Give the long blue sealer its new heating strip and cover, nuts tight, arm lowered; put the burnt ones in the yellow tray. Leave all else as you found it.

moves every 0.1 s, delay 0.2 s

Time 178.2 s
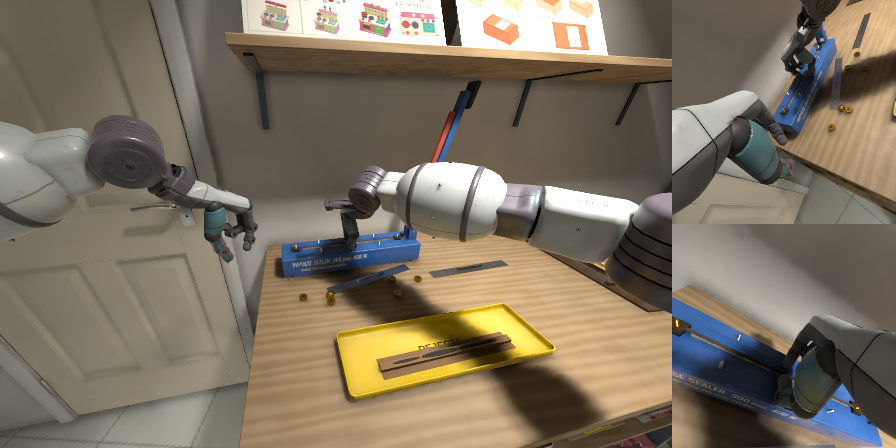C525 R510592408499600504487496599003t524541633i527575635m509554593e601534303 L444567357500600500452500412014t521466653i523417654m508446593e336531272 E514526

R500500500t501502499i501497499m500500498
Rt500499500i500500501m499500500
Rt500502500i500498500m500500498
Ri500499501m500500502
Rt500504501i500495500m500500501
Rt500504501
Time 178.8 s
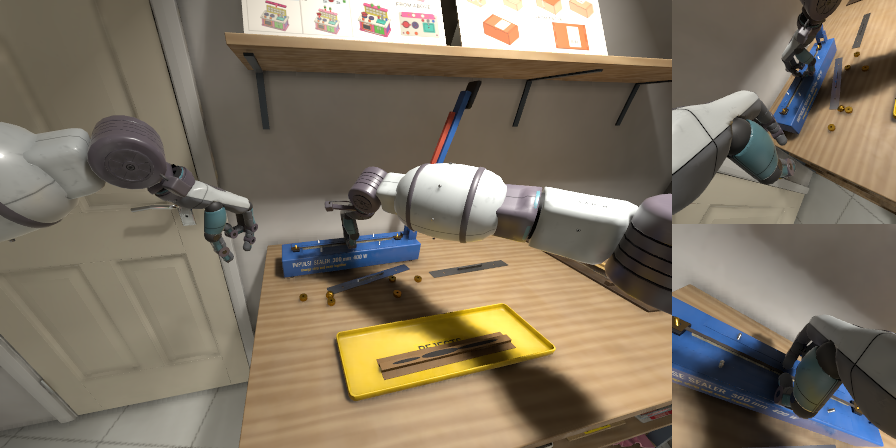C525 R510592408499600504487496599000t524544633i527572635m509554591e601534303 L444567357500600500452500412014t521466653i523417654m508446593e336531272 E514526

Rt500504500i501495500
Rt500504500i501496500
Rt500504500
R500500500499499500500t500500499i500499499
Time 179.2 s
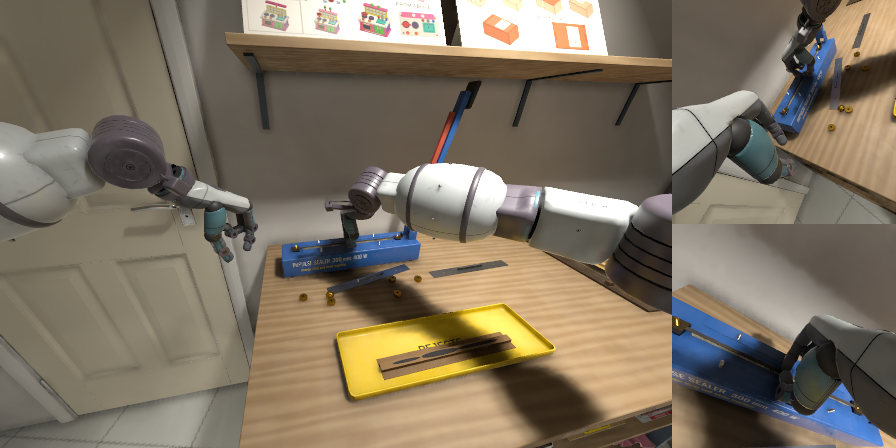C525 R510592408499600504487496599000t524548633i528567636m508554593e601534303 L444567357500600500452500412014t521466653i523417654m508446593e336531272 E514526

Rt500502498i500497498m500500497
Rm500499496
R500499500t501503498i501496498m500500496
Rm500500496
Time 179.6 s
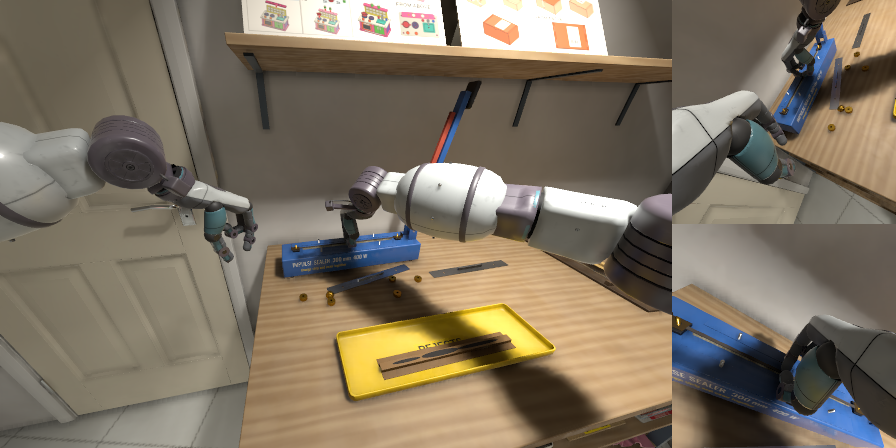C525 R510592408499600503486497599000t524548633i528567636m508554590e601534303 L444567357500600500452500412014t521466653i523417654m508446593e336531272 E514526

R500498500m500500496
R499496500m500500496
R499495500m500500496
R500495500
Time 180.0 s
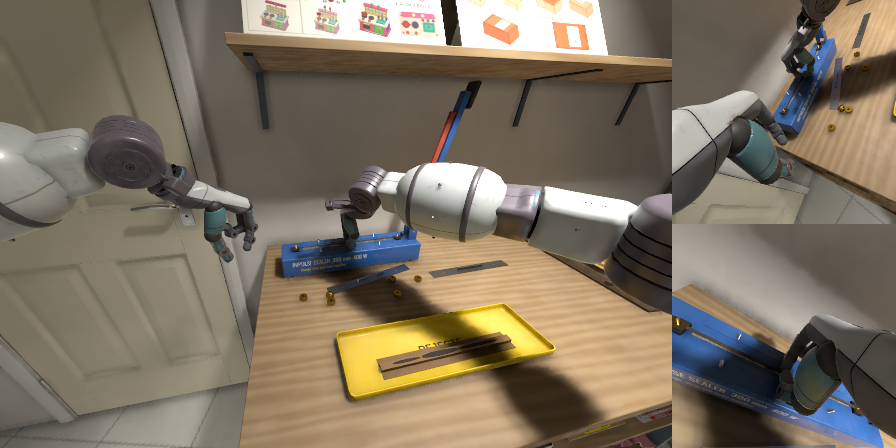C525 R510592408499600503486497599000t524548633i528566635m508554585e601534303 L444567357500600500452500412014t521466653i523417654m508446593e336531272 E514526

R501495500t500503499m500501497
R501494500
R500494500
R500494500
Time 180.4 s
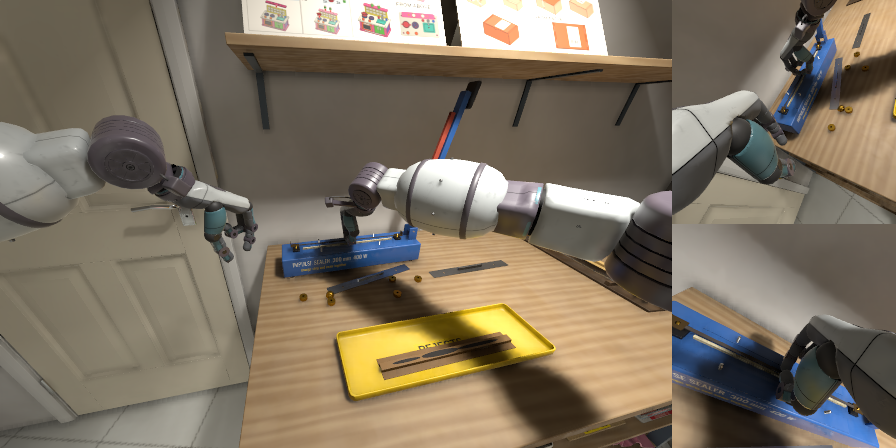C525 R510589408499600503486497599000t524548633i528566635m508555581e601533303 L444567357500600500452500412014t521466653i523417654m508446593e336531272 E514526

R500494500
R500494500
R500495500
hold
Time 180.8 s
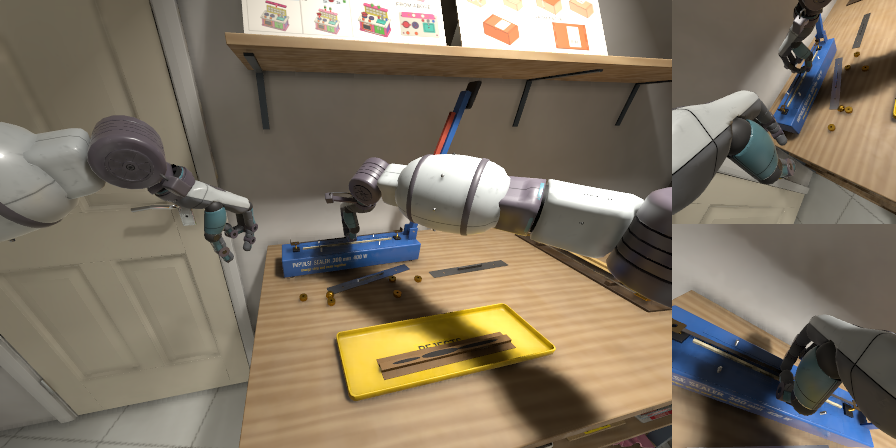C525 R510587408499600503486497599000t524548633i528566635m508555581e601532303 L444567357500600500452500412014t521466653i523417654m508446593e336531272 E514526

R500499500
hold
hold
R500494498
R502487494e504490497
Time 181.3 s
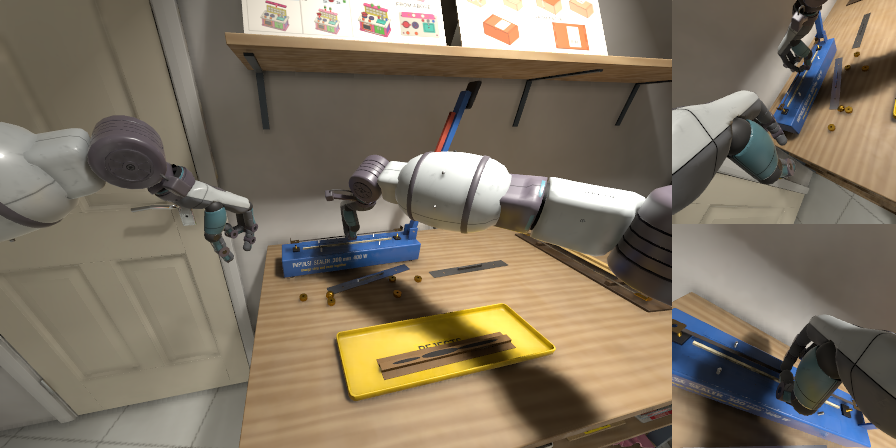C525 R510586408499600503486497599000t524548633i528566635m508555581e601532303 L444567357500600500452500412014t521466653i523417654m508446593e336531272 E514526

R505483485e511487493
R508483476499501499500e517488489
R511489465e523489485
R515495457e530491480
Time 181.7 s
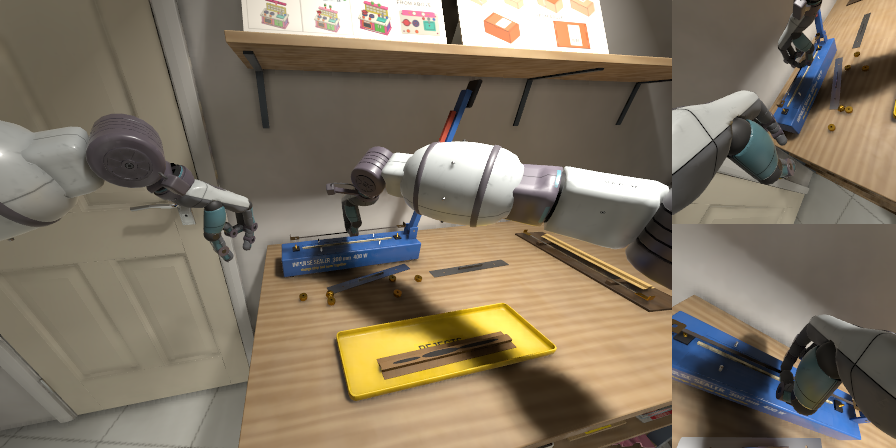C525 R512579402500600503486497599000t524548633i528566635m508555581e605526300 L444566357500600500452500412014t521466653i523417654m508446593e336531272 E514526

R519499453
R522501454499501500500
R525501456498501500500
R527501457e535497470
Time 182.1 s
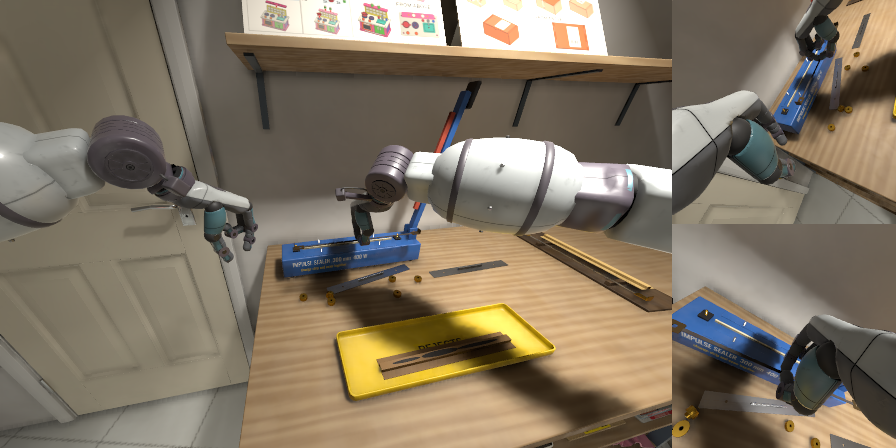C525 R519579383500600503487497599000t524548633i528566635m508555581e619525290 L444567357500600500452500412014t521466653i523417654m508446593e336531272 E514526

R530500458498501500500e534497468
R531499459e532497467
R532499460
R532501460498500500500
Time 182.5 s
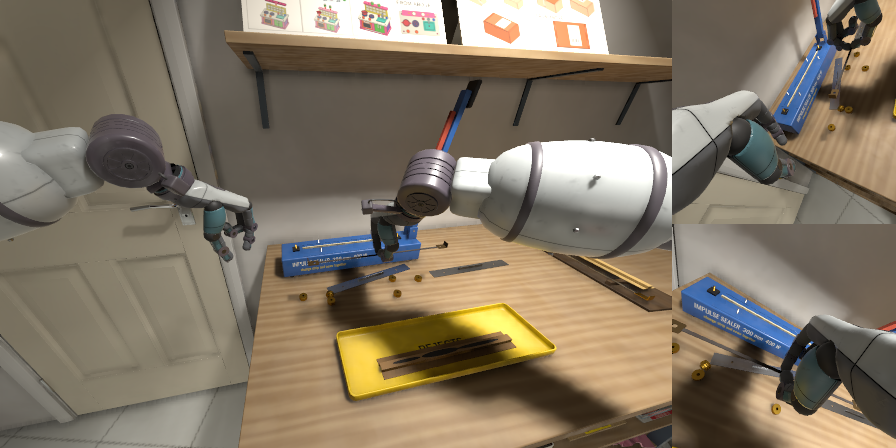C525 R531579366500600503489497599000t524548633i528566635m508555581e634525277 L444567357500600500452500412014t521466653i523417654m508446593e336531272 E514526

R532502460
R532504461498501499500e528502462
R530514463e525506462
R526524467e521513466
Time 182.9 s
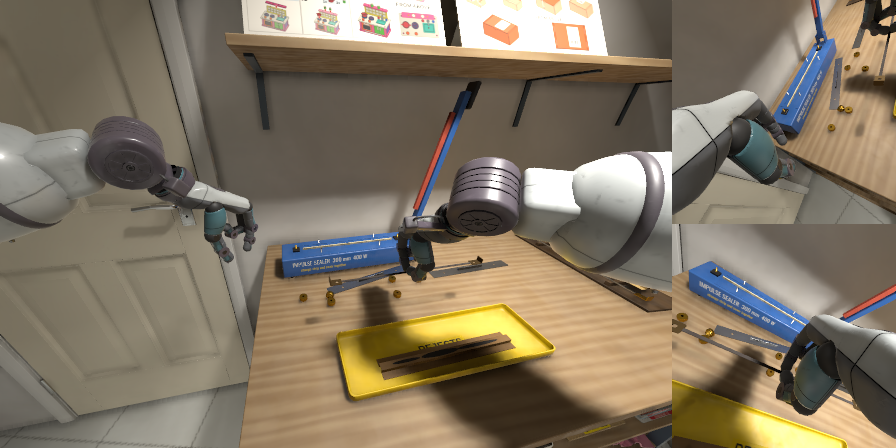C525 R545579349500600502489499599000t524548633i528566635m508555581e647526260 L444567357500600500452500412014t521466653i523417654m508446593e336531272 E514526

R520534475498501500500e516516474
R514537483
R509533489
R507528492
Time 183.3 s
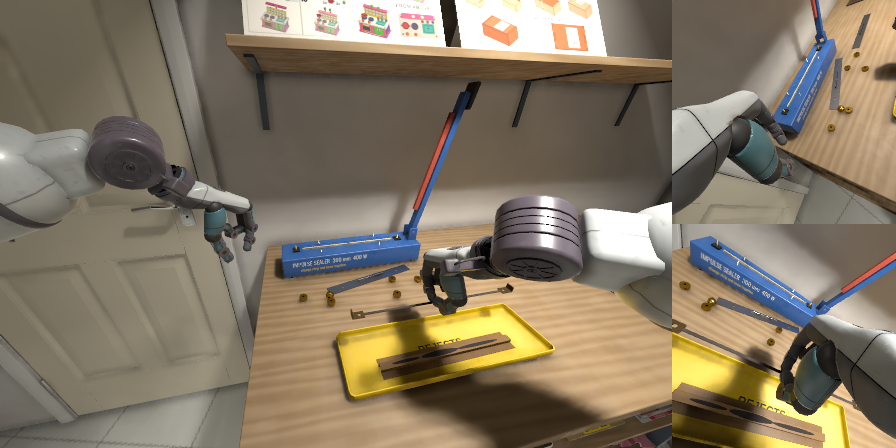C525 R554593338501600500490500600000t524548633i528566635m508555581e654533249 L444567358500600500452500412014t521466653i523417654m508446593e336531272 E514526

R505518494
R503511496
R501504498
hold
